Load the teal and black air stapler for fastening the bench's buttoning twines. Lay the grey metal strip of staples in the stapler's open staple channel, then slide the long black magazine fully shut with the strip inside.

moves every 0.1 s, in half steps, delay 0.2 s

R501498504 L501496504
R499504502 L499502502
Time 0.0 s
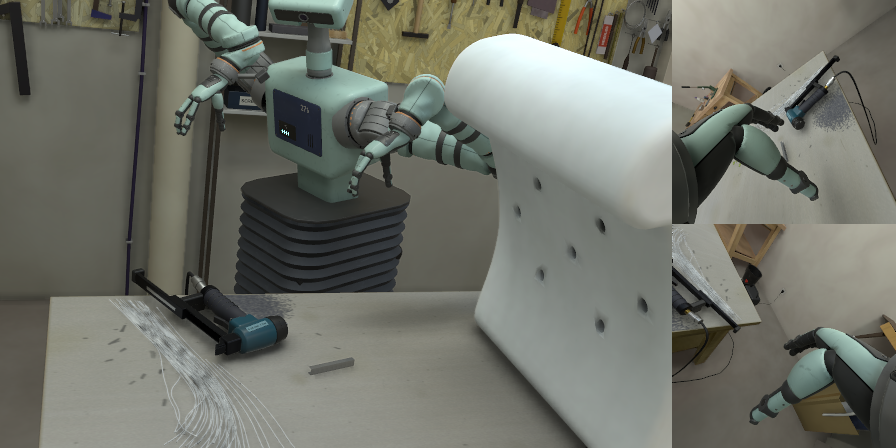C521 R444612655500600500426500433080t513490603i518589604m503590605e419556732 L533617609500600500574500567081t513510603i518411604m503410605e608607655

R497518501e501514496 L497516501e497510501
R497534501501500498500e500528494 L497532501501500498500e497526503
R498546499e495540490 L498546499e495542503
R496552499e493540489 L498552499e497544508
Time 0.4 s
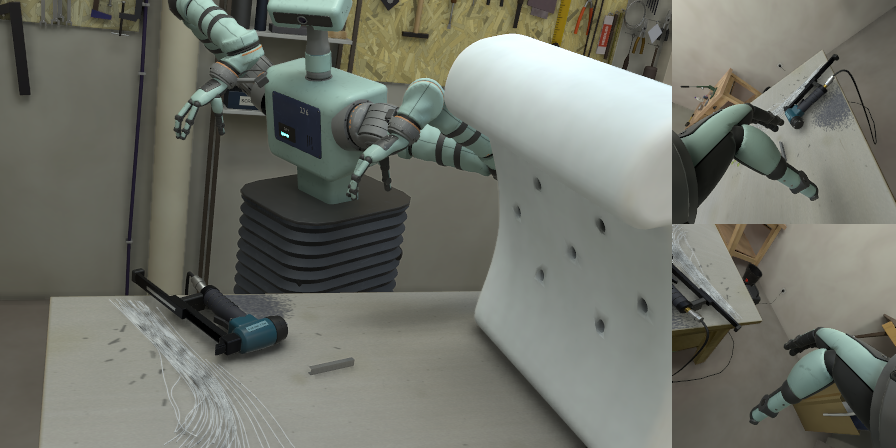C521 R444616655500600501426501433080t513490603i518589604m503590605e419557732 L533621609500600500574499567081t513510603i518411604m503410605e608608655

R499546504e493538489 L499544502e497540508
R503534505500500500500e494536492 L501534504e496536505
R503528505e494536492 L503530505e494534504
R501532504e492538491 L501532504e494534506
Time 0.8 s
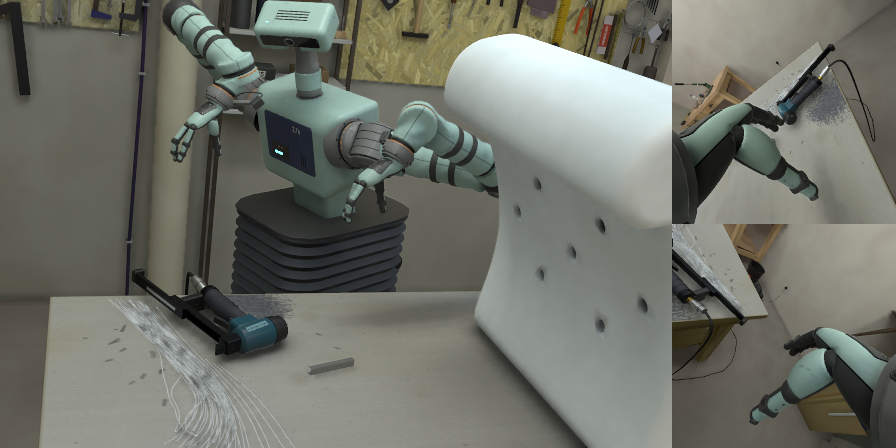C521 R443627654501600501426501433080t513490603i518589604m503590605e418566730 L532632608501600501574499567081t513510603i518411604m503410605e608617657

R501534503e494538492 L499532504e495532509
R501530503e494538492 L501532503e494532513
R503520505499500502500e497534497 L504522506e493526515
R504504508e501520503 L504506508499500502500e497510516
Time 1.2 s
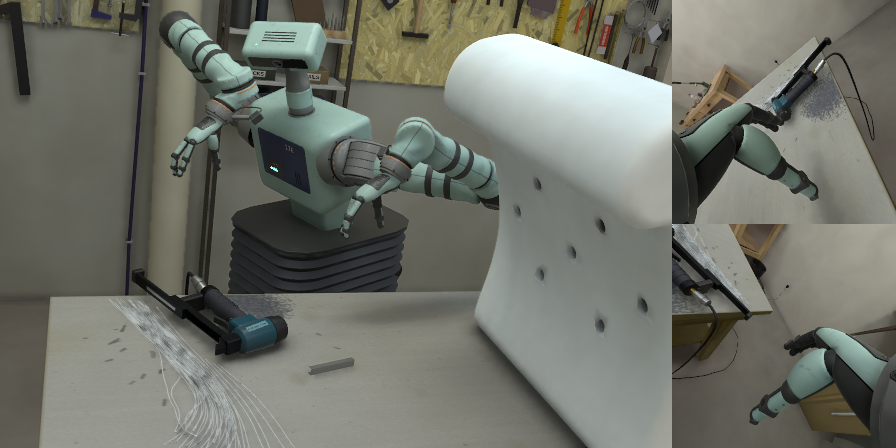C521 R444636654501600501426502433080t513490603i518589604m503590605e416574728 L532640609501600501574499567081t513510603i518411604m503410605e607625659

R504492508497500501500 L504496506e499496510
L504494506
hold
hold
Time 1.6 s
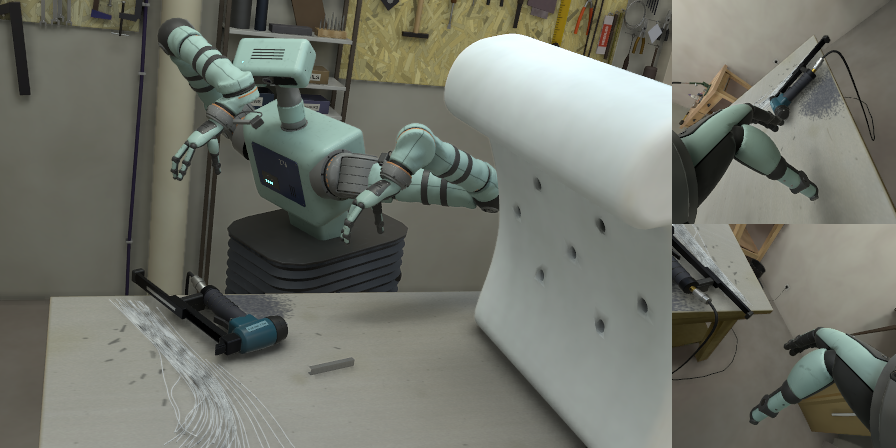C521 R444636655500600500426500433080t513490603i518589604m503590605e416578729 L533642609500600500574500567081t513510603i518411604m503410605e606628662

L494500498m500501500
L480510485t500494501i500506501m500506500e487512464
L463520471501502498500t500489501i500511501m500512500e477524437
L448530459503502497500t500488503i500508502m500505500e465516423
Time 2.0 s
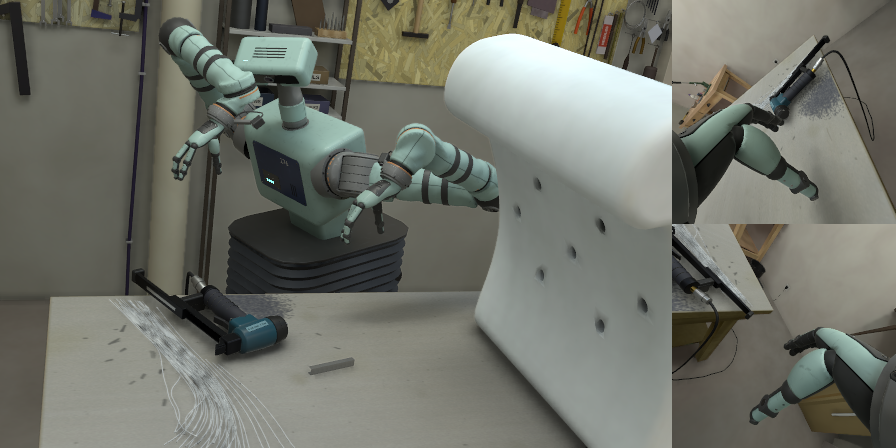C521 R444637655500600500426500433080t513490603i518589604m503590605e416578729 L533642609500600500574500567081t513510603i518411604m503411605e606627662

L438536452503502497500t500498500i500501500
L435536449501502496500t500498499i500502499m500503500
R501498504 L433536448501502496500t500487500i500509500m500507500
L432534452501502496500t500502499i500499499m500502500
